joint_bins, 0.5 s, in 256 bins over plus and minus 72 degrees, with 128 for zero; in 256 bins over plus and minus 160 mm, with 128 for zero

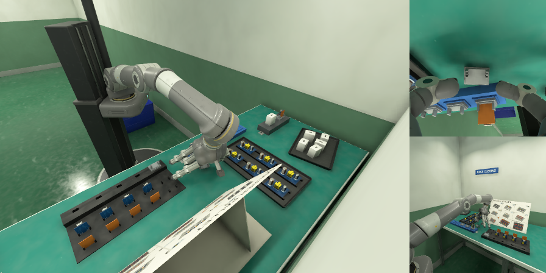R joints 47 69 -6 29 -35 134 62, 527 -473 44, -14 39 -91, -95 -32 0, 47, tips 0 -36 158, 30 125 157, 0 34 160, -30 121 160. Torso joints 619. Base. Camera 530 -987 564, 0 80 -61, 100 0 0

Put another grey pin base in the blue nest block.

128 129 128 130 130 124 130 66 128 131 128 128 128 128 128 125 128 128 128 129 128 128 128 128
